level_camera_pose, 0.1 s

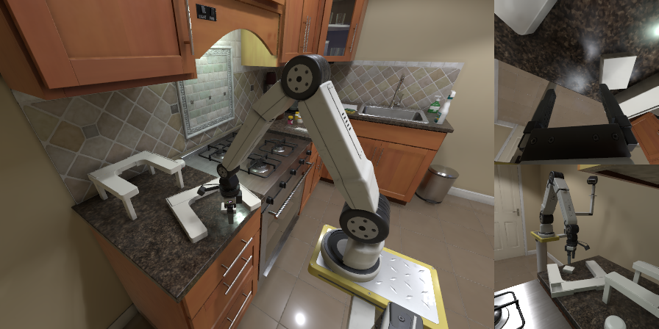R -59 509 526, 0 100 0, -7 0 100, 68. Camera 557, 0 50 86, 100 0 0
R485627381500600500493500600068

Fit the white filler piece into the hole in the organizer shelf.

R484627387500600500498500600068
